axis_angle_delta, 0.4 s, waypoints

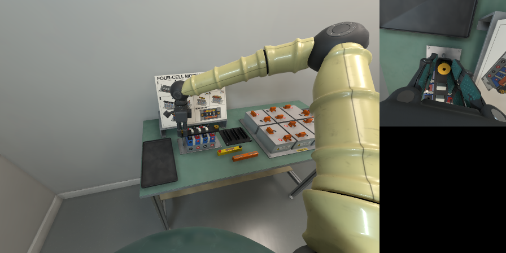R 684 -63 125, 0 -1 -100, 99 -13 0, 33. Base. Camera 134 -14 627, 75 -12 -65, -16 -99 0

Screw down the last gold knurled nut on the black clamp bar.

position: 0.0 0.1 -0.1; rotation: 0.00 0.00 1.00 48.3
base: 0.0 0.0 0.0
